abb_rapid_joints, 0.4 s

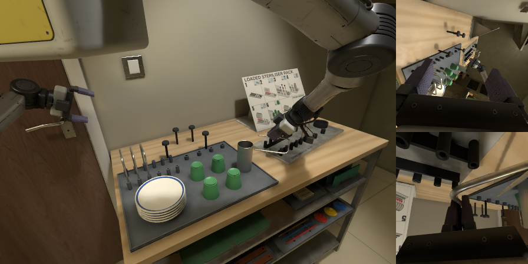R joints 41 57 -80 62 133 -41 -113, 484 -434 91, 25 56 -79, -97 20 -16, 5. L joints -33 0 25 136 69 -73 21, 277 248 266, 65 -61 -45, 24 -39 89, 94. Torso joints 578. Base. Camera -270 -334 474, 86 25 -45, 25 -97 -6
T_ROB_R: MoveAbsJ [40.7,56.5,-80.5,62.2,132.9,-41.1,-112.8], vmax, fine, tool0;
T_ROB_R: g_MoveTo 4.7;
T_ROB_L: MoveAbsJ [-33.0,-0.1,25.4,136.2,69.0,-72.5,20.9], vmax, fine, tool0;
T_ROB_L: g_MoveTo 94.0;
Set_torso [578.1];
Set_base [0.0,0.0,0.0];

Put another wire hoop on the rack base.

T_ROB_R: MoveAbsJ [51.9,63.5,-89.9,77.4,114.4,-36.4,-94.8], vmax, fine, tool0;
T_ROB_R: g_MoveTo 0.0;
T_ROB_L: MoveAbsJ [-33.0,-0.1,25.4,136.2,69.0,-72.5,21.0], vmax, fine, tool0;
Set_base [0.1,-0.2,0.0];
